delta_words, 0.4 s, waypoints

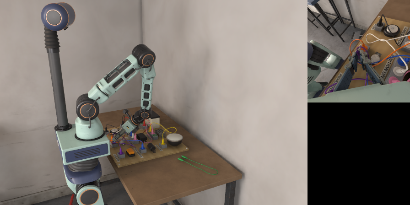R -237 803 1558, -66 71 25, 36 0 93, 11. Base. Camera 873, 0 35 94, 100 1 0

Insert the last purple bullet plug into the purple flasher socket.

R down 14 tipaway 0 close 11 B500500500
